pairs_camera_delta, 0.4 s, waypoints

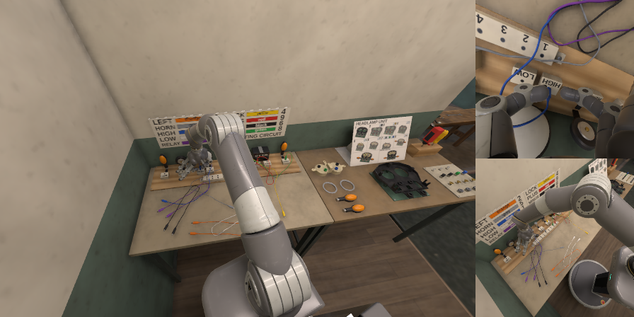R -233 64 1075, -8 65 76, -87 32 -37, 17, tips 0 -21 158, 30 125 157, 0 19 160, -30 124 158. Base. Camera 890, 0 -71 -71

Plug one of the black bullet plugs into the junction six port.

position x=-41 y=+83 z=-80 rotation rx=-24.6 ry=+6.1 rz=+11.7 grip=-1 thumb thumb_x=+0 thumb_y=+0 thumb_z=+0 index index_x=+0 index_y=+1 index_z=+0 middle middle_x=+0 middle_y=+0 middle_z=+0 ring ring_x=+0 ring_y=+1 ring_z=-1 | base forward=+0 left=+0 turn_left=+0.0
